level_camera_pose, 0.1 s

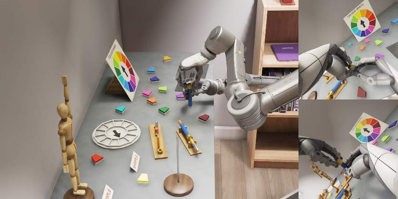R 114 922 1540, -52 -7 -85, -84 -9 53, 8, tips 16 37 134, 24 62 136, 6 60 135, -11 58 131. L 114 877 1532, -3 100 0, 100 3 -8, 19, tips 16 -34 134, 25 -70 135, 7 -69 135, -11 -43 70. Base. Camera 1025, -3 52 85, 100 5 0
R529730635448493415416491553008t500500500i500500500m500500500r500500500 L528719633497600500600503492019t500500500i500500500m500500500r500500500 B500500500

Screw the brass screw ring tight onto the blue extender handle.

R529730635448493415416491553000t502526490i498484494m500495498r500495498 L528719633497600500600503491025t500505501i500499501m500498501r500500501
